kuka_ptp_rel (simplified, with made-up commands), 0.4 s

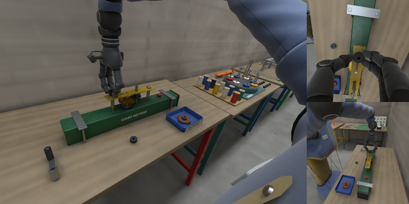R joints 120 26 -107 113 -77 23 170, 674 -54 183, 0 0 -100, 100 9 0, 22, tips 0 -23 177, 15 22 178, -15 22 177. Torso joints 562. Camera 152 163 472, 65 -56 -51, -60 -79 11

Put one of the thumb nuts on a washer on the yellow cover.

PTP_REL {A1 2.97, A2 -0.72, A3 -4.18, A4 0.35, A5 4.10, A6 1.21, A7 -32.21}
GRIP(34.4)
SET_thumb({thumb_x 0.0, thumb_y -7.9, thumb_z 0.4})
SET_index({index_x 0.0, index_y 7.7, index_z 0.4})
SET_middle({middle_x 0.0, middle_y 8.1, middle_z 0.4})
